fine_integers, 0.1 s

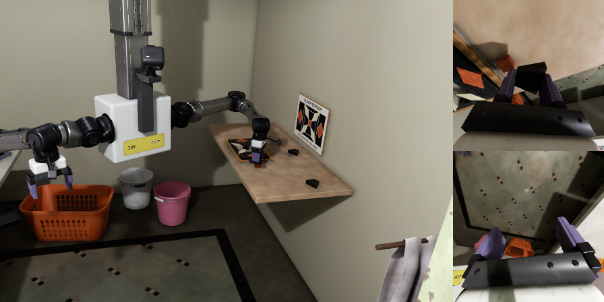R 378 -492 1046, 0 0 -100, 0 -100 0, 94. L 340 497 896, 0 0 -100, 45 -89 0, 44. Base. Camera 1489 -775 1636, -68 62 -39, 66 75 6
37818,-49241,104645,31413,29,2,9400,34048,49675,89635,30552,7238,4,4408,0,0,0

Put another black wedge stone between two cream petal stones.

37871,-49222,104658,31400,29,-8,9400,29780,52708,89735,29890,9613,6,3524,-4,2,0
